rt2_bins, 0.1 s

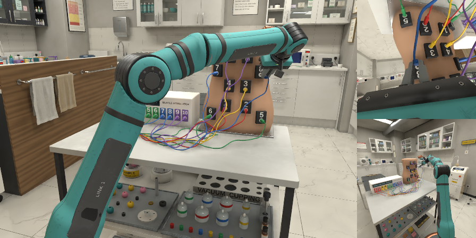R 556 -736 283, 78 1 -63, -1 100 0, 12. Camera -531 -265 411, 96 -10 -27, -10 -100 0

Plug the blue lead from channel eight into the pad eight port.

0 131 127 128 128 128 128 255
